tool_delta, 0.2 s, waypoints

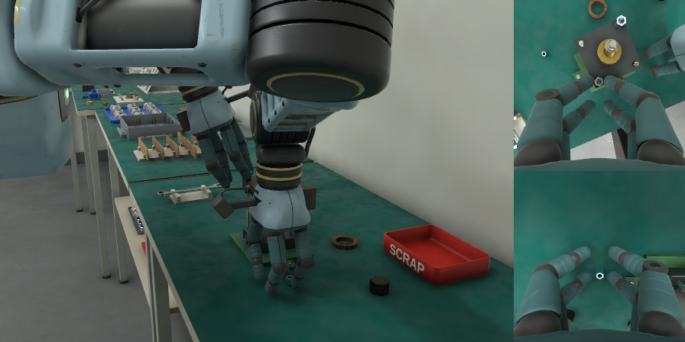R 27 339 617, -1 100 0, -39 0 92, 20, tips 18 -18 131, 19 18 131, -19 18 131, -19 -19 131. L -35 236 760, 36 93 -2, -7 1 -100, 11, tips 18 13 131, 19 -14 131, -19 -13 131, -19 13 131. Base. Camera 359, 0 29 96, 100 1 0

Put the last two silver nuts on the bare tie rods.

R500500504500500500491t500505500i500496500m500496500r500503500 L501505501509501475489t500493497i500510496m500509496r500490496
